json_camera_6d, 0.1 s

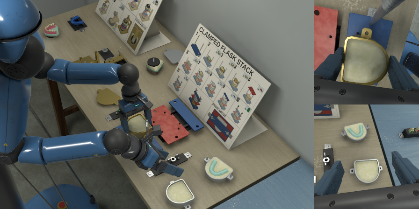R 44 188 1477, 73 36 58, 43 41 -80, 94. L -71 79 1694, 12 81 57, -85 38 -36, 84. Base. Camera 2174, -1 -70 -71
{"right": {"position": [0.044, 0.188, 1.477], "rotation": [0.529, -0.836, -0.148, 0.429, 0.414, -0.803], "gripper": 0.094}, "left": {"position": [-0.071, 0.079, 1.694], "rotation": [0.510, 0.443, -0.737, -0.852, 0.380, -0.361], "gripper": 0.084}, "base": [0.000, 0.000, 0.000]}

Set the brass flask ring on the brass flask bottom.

{"right": {"position": [0.044, 0.188, 1.477], "rotation": [0.529, -0.836, -0.148, 0.429, 0.413, -0.803], "gripper": 0.094}, "left": {"position": [-0.071, 0.080, 1.696], "rotation": [0.510, 0.449, -0.733, -0.852, 0.383, -0.358], "gripper": 0.073}, "base": [0.000, 0.000, 0.000]}
